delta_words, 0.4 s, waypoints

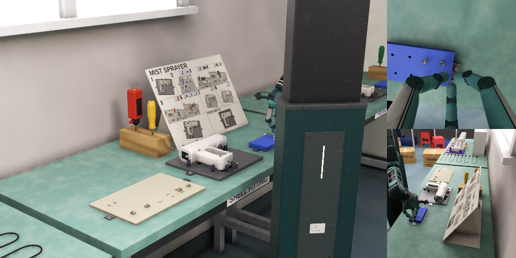R 330 624 1965, -1 100 0, 88 1 48, 12, tips 0 -14 152, 12 7 152, -13 7 153. Base. Camera 674, 0 30 95, 100 0 0

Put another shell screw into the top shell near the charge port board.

R right 3 down 14 away 2 tipright 1 open 1t500501500i500500500m500500500 B500500500
